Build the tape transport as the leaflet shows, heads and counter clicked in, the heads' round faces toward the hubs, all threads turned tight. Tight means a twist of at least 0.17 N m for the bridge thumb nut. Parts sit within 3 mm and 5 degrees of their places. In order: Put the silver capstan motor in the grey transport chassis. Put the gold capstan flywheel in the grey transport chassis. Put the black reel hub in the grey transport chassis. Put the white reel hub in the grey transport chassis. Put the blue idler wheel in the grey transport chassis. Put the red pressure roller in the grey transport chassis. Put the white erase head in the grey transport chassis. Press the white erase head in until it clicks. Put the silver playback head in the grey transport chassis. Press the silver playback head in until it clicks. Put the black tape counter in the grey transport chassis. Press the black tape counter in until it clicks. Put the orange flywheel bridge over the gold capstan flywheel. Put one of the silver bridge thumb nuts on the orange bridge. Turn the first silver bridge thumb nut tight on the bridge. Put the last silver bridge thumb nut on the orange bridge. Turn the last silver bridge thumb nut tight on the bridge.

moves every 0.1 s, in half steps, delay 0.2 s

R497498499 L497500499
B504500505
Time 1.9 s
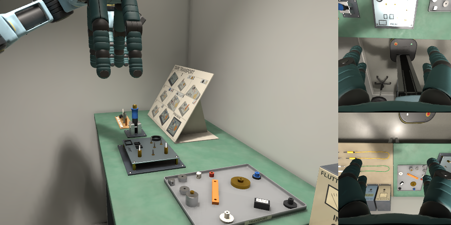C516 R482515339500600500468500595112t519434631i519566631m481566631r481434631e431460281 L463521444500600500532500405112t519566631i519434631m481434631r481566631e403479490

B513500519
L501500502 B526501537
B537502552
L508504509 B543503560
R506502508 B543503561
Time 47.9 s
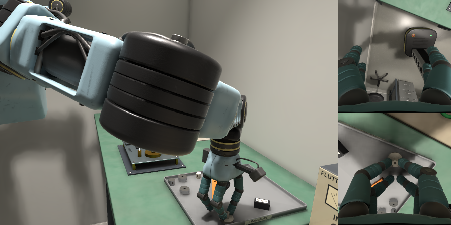C516 R532595372501600500424500435009t519488631i519513632m481511631r481492631e499519306 L402533507500600500557500418112t519566631i519434631m481434631r481566631e334512498

Rm500496500
Rt500501500i500496499m500498499r500503499
Rt500504499i500491497m500494497r500508496
Rt500506497i500489495m500491495r500511494
R498496501i500490496
R494488509500496500500t500507497r500510495
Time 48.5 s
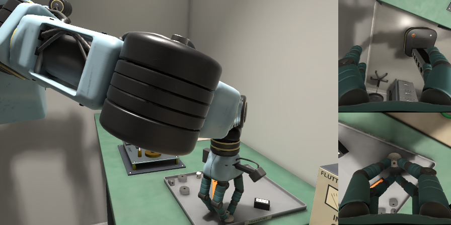C516 R532595372501600500424500435008t519487631i519511631m481508631r481495631e499519306 L402533507500600500557500418112t519566631i519434631m481434631r481566631e334512498

R486474522500492500500t500506498
R472448545500482500500
R459422568500472500500
R443404598500458500500
R429398620500448500500e548516579
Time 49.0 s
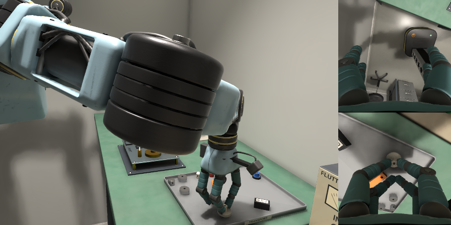C516 R530591375501600500427500432006t519488630i519510631m481507630r481496631e499519307 L402533507500600500557500418112t519566631i519434631m481434631r481566631e334512498

R420412636500442500500e555520607
R416434643498438501500
R413460647498436501500
R415480649501436502500
R413494647501436502500
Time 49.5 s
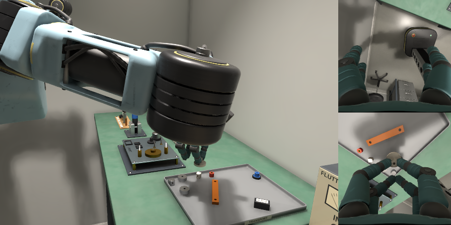C516 R517574399501600500455500411006t519488630i519510631m481507630r481496631e509523323 L402533507500600500557500418112t519566631i519434631m481434631r481566631e334512498

R415502646503436501500
R417516645503438501500
R421530640503440501500
R429542625503446501500
R440546605503454501500
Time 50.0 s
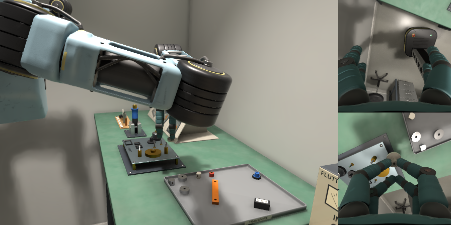C516 R500572430500600499498499400006t519488630i519510631m481507630r481496631e513528355 L402533507500600500557500418112t519566631i519434631m481434631r481566631e334512498

R458540577503466501500
R471530551503478501500
R486518526503488501500
hold
R498504501
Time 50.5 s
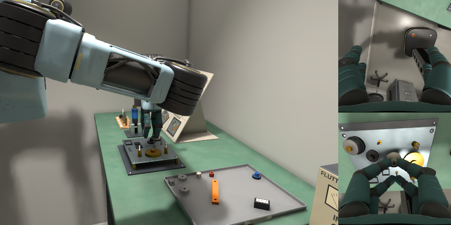C516 R488580450500600499528499404006t519488630i519510631m481507630r481496631e506530376 L402533507500600500557500418112t519566631i519434631m481434631r481566631e334512498

R499502498502500499500
hold
hold
R501500497500502500500
R501500497499508498500
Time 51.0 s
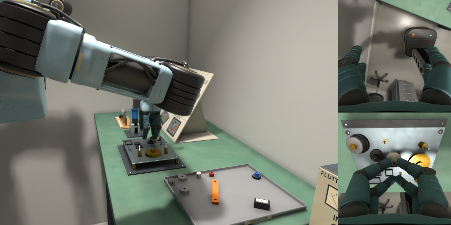C516 R488581452500600500530500405006t519488630i519510631m481507630r481496631e506530378 L402533507500600500557500418112t519566631i519434631m481434631r481566631e334512498

R499502498496512498500
R499502498496514498500
R499504498496514498500
R499504498
R499508498
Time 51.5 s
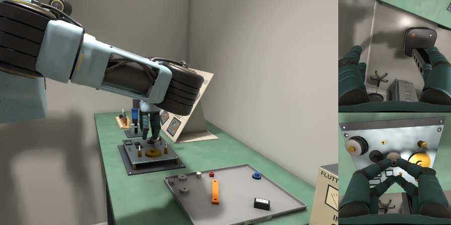C516 R488582452501600498525498403006t519488630i519510631m481507630r481496631e505530379 L402533507500600500557500418112t519566631i519434631m481434631r481566631e334512498

R499510498
R498512497
R498512497
R501512497
R501512497
